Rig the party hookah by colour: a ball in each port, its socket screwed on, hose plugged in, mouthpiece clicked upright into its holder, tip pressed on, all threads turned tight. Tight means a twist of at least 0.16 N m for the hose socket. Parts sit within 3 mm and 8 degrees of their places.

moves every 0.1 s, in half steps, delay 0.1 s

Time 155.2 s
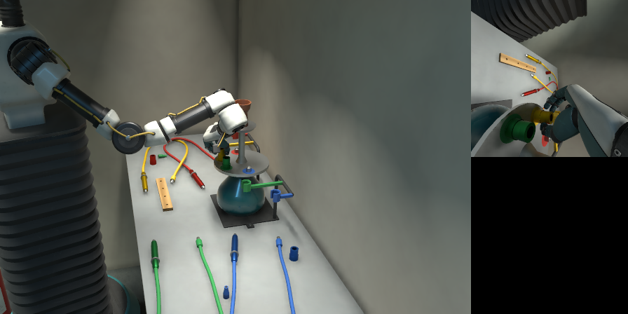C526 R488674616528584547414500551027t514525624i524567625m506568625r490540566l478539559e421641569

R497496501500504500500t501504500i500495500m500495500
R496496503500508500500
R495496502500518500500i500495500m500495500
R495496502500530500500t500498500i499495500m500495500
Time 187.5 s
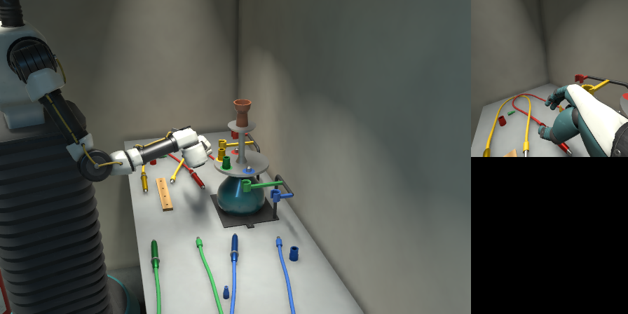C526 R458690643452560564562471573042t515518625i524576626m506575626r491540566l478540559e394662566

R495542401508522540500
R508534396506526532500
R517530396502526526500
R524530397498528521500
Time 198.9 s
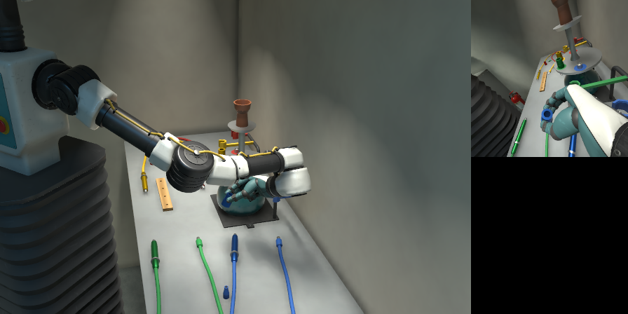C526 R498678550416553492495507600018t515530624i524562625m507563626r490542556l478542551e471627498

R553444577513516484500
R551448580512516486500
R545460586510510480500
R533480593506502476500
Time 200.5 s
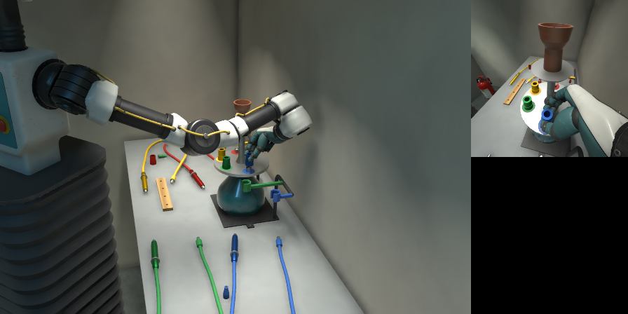C526 R513668595446584491485500599018t515530624i524562625m507563626r490542556l478542551e474628540

hold
hold
hold
hold
R495504497
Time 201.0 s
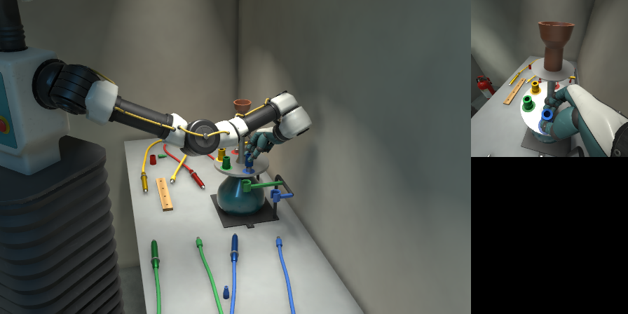C526 R513669595446584491485500599018t515530624i524562625m507563626r490542556l478542551e473628540

R493514496
R493520496
R495518497
hold
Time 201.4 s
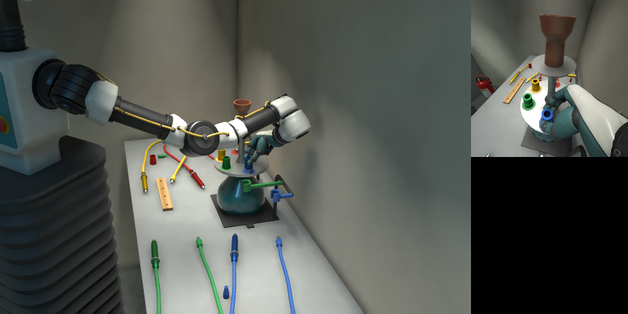C526 R512672595446584491485500599018t515530624i524562625m507563626r490542556l478542551e473629540

hold
Ri499492497m499489495r500501500
hold
R495500497500502500500
R497500496500514500500t502522493i499491498m499488495
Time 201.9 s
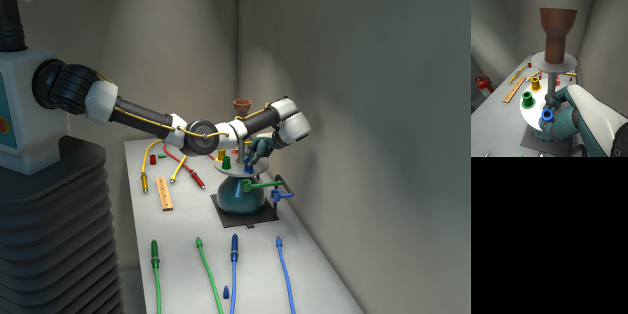C526 R512673595446584492485500599018t515529625i524562625m507563625r490543556l478542551e473628541

R498500495498532499500
R497500492498550499500
R496500491500560500500
R496500491500566500500
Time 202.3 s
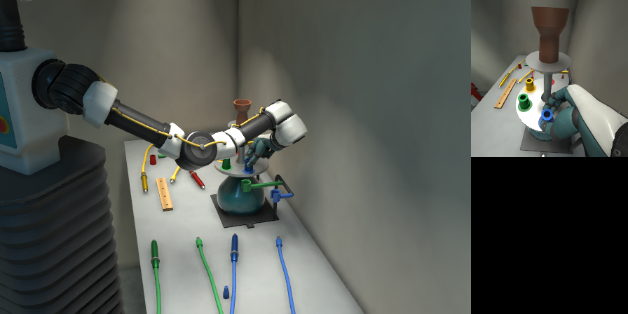C526 R513673595446584502505500600018t516529625i525561625m507563625r490543556l478542551e472634527

R496500491500568500500
R495500493500568500500
R494500495500566500500
R494500495500562500500
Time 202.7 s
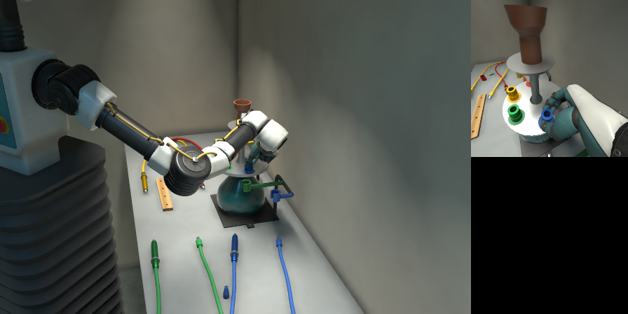C526 R512673594453584527551500586018t515530625i525562626m507563626r490543556l478542551e469633500

R491500495499558502500
R491500495499556502500
R490500497500558500500
R490500497500562500500
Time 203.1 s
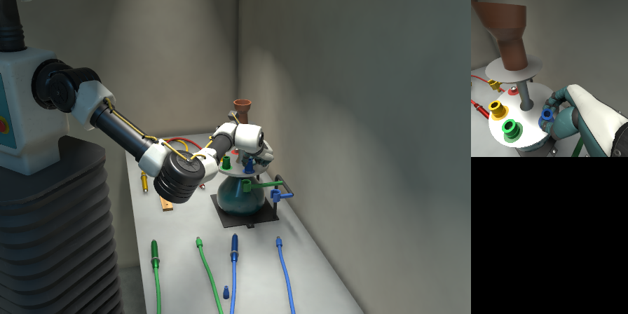C526 R512673594469584544582500558018t515530624i525562626m507563626r490543556l478542551e465630488

R490500497500564500500
R489500499500568500500
R489500499500576500500
R491500500500582500500
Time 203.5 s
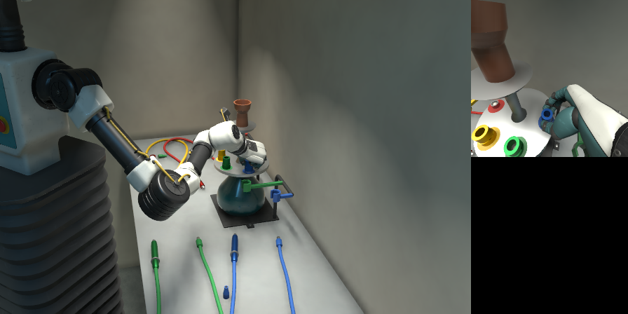C526 R512673594492584554599500516018t515530624i525562626m507563626r490543556l478542551e454646492

R490500502499586502500
R490500502499590502500
R490500502499584502500
R489500503498572499500
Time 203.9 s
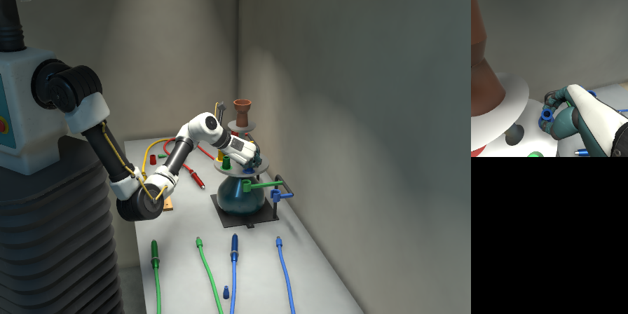C526 R512673594523584550590500457018t515530625i525562626m507563626r490543556l478542551e434665520

R492500503498548499500t503521492i498491496
hold
hold
hold
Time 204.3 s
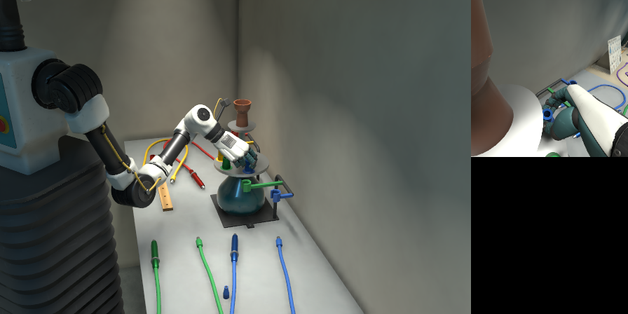C526 R511673594539584538570500428018t515530624i525562625m507563626r490543556l478542551e428667537

R496498498499498502500t503518495i498492498m499489496
R496498498499492502500t501508498i499497499m499495498
R499500497502478501500t500499500i500501500m500501500
R500500496502464501500t500497500i500503500m500503500
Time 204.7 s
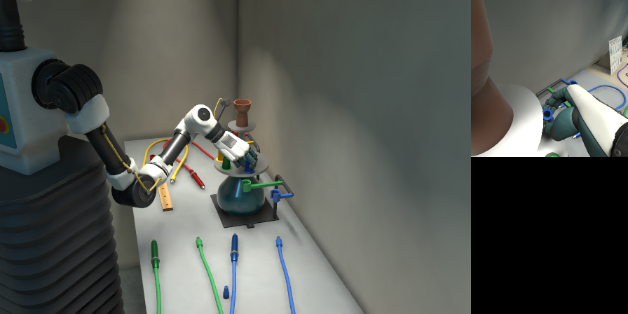C526 R511673594538584538572500430018t516529624i525562625m507563626r490543556l478542551e428667536

R503498495500442500500t500496500i500504500m500504500
R506496497500420500500
R506494497500410500500m500502500
R504494500500412500500t499500500i500501500m500502500r500498503l501498502
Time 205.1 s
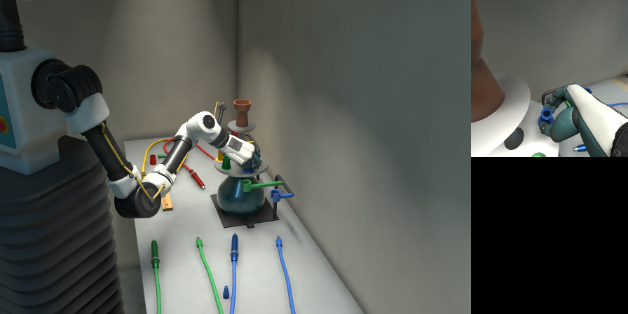C526 R512674593520584550593500463026t516525624i525566625m507567626r490543556l478542551e436664516

R503494504502414501500t499501500i499501500m500501500r500499503l500499503
R503492504502422501500r500498507l501498506
R503492504502434501500r500500504l500500504
R502494505502442501500r500499503
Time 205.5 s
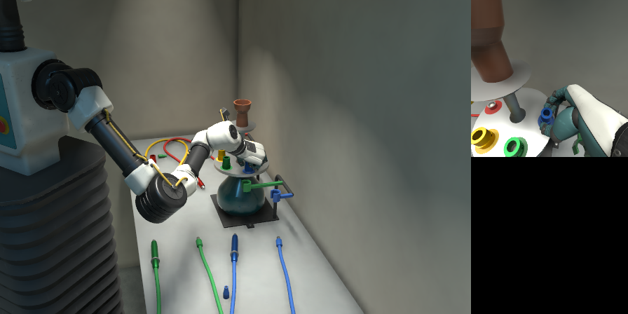C526 R512674593487584552597500523027t515526624i524567625m507568626r490542560l478540554e456643490

R504494505500444500500r500500502l500500502
R507494504500444500500
R506494505500444500500r500500502
R502494505500444500500r500500502l501500501
